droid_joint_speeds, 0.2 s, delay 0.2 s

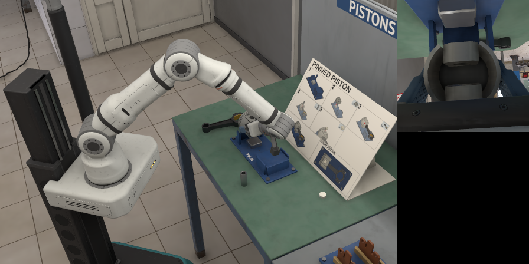R joints -16 45 93 49 81 37, 496 299 93, -57 61 -55, -73 -68 0, 79. Torso joints 521. Camera 867 -1011 1136, -32 72 -61, 94 33 -10

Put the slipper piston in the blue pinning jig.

[0.01, 0.09, 0.01, 0.01, -0.07, -0.09, 0.41, 0.000]
